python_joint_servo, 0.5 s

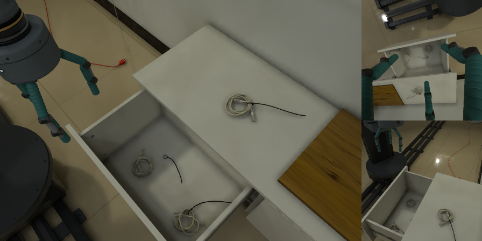R joints 44 -45 8 129 -21 49 -63, 442 -135 541, 4 -9 -100, -83 55 -8, 127. Torso joints 457. Camera 595 -490 1000, 13 49 -86, 96 -29 -2
arm.servo_j([0.774, -0.782, 0.135, 2.247, -0.361, 0.847, -1.096])
arm.gripper.move(0.127)
torso.move(0.457)

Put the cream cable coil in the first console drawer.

arm.servo_j([0.735, -0.781, 0.284, 2.145, -0.417, 0.610, -1.163])
arm.gripper.move(0.116)
